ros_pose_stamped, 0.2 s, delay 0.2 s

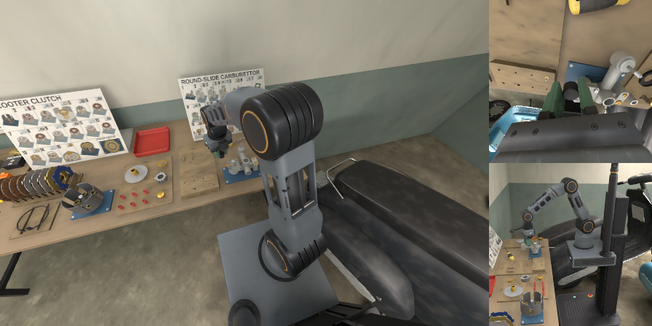R 472 110 116, 1 1 -100, 35 -94 0, 26. Base. Head -17 54. Camera 10 145 650, 57 -17 -80, -29 -96 0
pose: {position: {x: 0.4717, y: 0.1104, z: 0.1163}, orientation: {x: -0.984, y: -0.176, z: -0.003, w: 0.003}}
gripper: {position: 0.0260}
base: {forward: 0.0000, left: 0.0000, turn_left: 0.000}
head: {pan: -0.295, tilt: 0.935}

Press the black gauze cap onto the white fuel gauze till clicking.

pose: {position: {x: 0.4335, y: 0.0688, z: 0.1271}, orientation: {x: -1.000, y: 0.007, z: -0.001, w: 0.000}}
gripper: {position: 0.0118}
base: {forward: -0.0001, left: 0.0000, turn_left: 0.000}
